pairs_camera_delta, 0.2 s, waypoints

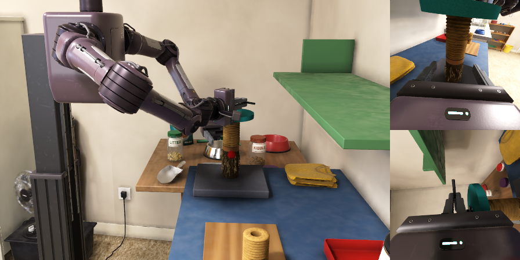R 157 -91 1292, 69 -19 70, 0 96 26, 6. L 107 35 1428, 28 44 -85, -96 7 -28, 90. Base. Camera 556, 0 -96 -26

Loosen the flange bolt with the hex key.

R: position x=+6 y=+0 z=+4 rotation rx=+0.0 ry=-8.7 rz=-2.3 grip=-6 | L: position x=+0 y=+0 z=+0 | base forward=+0 left=+0 turn_left=+0.0
